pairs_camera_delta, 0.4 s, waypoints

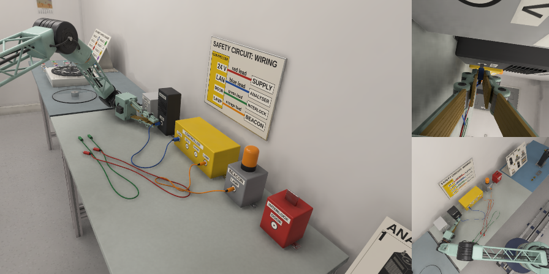R -256 -73 1330, 78 43 -46, 17 -85 -50, 12. Base. Camera 626, 11 -88 -46

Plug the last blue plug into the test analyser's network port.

position x=+6 y=-1 z=+3 rotation rx=+0.3 ry=+0.1 rz=-0.1 grip=-12 | base forward=+0 left=+0 turn_left=+0.0
